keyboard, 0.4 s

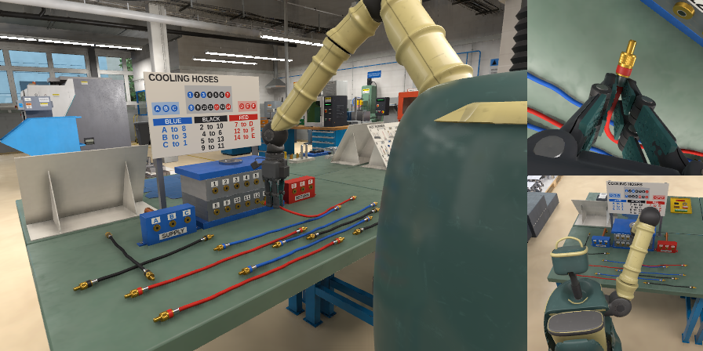R 27 316 1047, -3 100 2, 59 0 81, 9. Base. Camera 391, -1 21 98, 100 3 0

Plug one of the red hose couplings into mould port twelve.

> a2 f8 w27 e12 x4
